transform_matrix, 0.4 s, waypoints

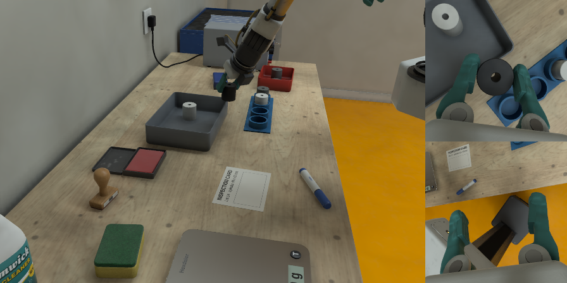R 351 -2 364, 19 54 -82, 73 -63 -25, 72. L 589 233 114, 58 -4 -81, -7 -100 0, 38. Camera -224 880 484, 71 -52 -47, -58 -82 4
right matrix: 0.653 0.733 0.190 0.351 0.552 -0.632 0.544 -0.002 0.519 -0.250 -0.817 0.364; gripper: 0.072
left matrix: 0.809 -0.069 0.584 0.589 -0.058 -0.998 -0.036 0.233 0.585 -0.005 -0.811 0.114; gripper: 0.038

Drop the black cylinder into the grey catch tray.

right matrix: 0.652 0.733 0.191 0.350 0.552 -0.632 0.543 -0.002 0.519 -0.249 -0.817 0.364
left matrix: 0.799 -0.047 0.599 0.607 -0.038 -0.999 -0.028 0.317 0.600 -0.001 -0.800 0.084; gripper: 0.030
